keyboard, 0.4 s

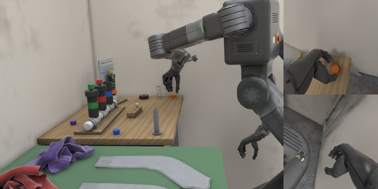R 534 703 1581, 0 100 0, -86 0 51, 40, tips 15 20 124, 21 74 126, 4 75 125, -12 75 122, -28 77 109. L 155 336 1695, 0 100 0, 51 0 -86, 46, tips 15 -16 125, 24 -77 126, 6 -78 125, -10 -40 66, -22 -39 60. Base. Camera 1180, -1 20 98, 100 6 0

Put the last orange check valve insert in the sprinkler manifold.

L> f18 e1 x15 thumb 0 -4 0 index 0 6 0 middle 0 6 0
